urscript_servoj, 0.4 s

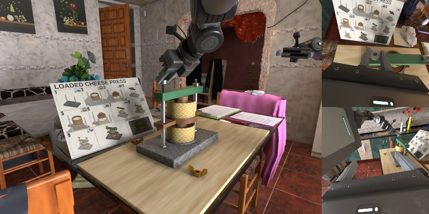R joints 42 43 -28 125 -58 39 -119, 359 -97 371, -35 93 -10, 93 36 10, 110. L joints 61 109 -78 136 -23 -32 -70, 416 549 286, 79 14 -59, 17 -98 0, 27. Torso joints 777. Base. Camera -129 855 337, 86 -46 -23, -48 -88 -1
servoj([0.7338, 0.7482, -0.4933, 2.1805, -1.0090, 0.6739, -2.0800]) # right
rq_move(0) # right
servoj([1.0695, 1.8981, -1.3694, 2.3662, -0.4004, -0.5627, -1.2270]) # left
rq_move(193) # left
set_torso([0.777])
set_base([0.000, 0.000, 0.0000])

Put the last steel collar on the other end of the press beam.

servoj([1.0679, 1.8926, -1.4002, 2.3603, -0.3631, -0.5708, -1.2535]) # left
rq_move(255) # left
set_base([0.000, 0.000, 0.0001])
